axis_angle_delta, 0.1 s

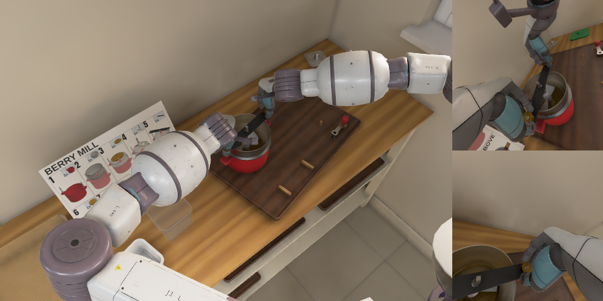R 825 -3 179, -1 1 -100, 99 -17 -1, 22, tips 21 36 153, 34 79 155, 9 79 155. L 722 180 178, 0 1 -100, -94 34 0, 21, tips 23 -36 153, 34 -77 154, 9 -80 155. Base. Camera 65 381 1146, 54 -17 -82, -32 -95 -2

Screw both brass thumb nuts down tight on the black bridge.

right position: 0.1 0.1 0.0; rotation: -0.07 -0.04 -1.00 14.8; gripper: 0.8; thumb: 0.1 0.6 -0.1; index: 0.0 -0.2 -0.1; middle: 0.0 -0.3 -0.1
left position: 0.1 0.1 0.0; rotation: -0.03 0.02 -1.00 14.9; gripper: 0.7; thumb: -0.1 -0.6 -0.1; index: -0.1 0.1 0.0; middle: 0.0 0.2 -0.1
base: 0.0 0.0 0.0
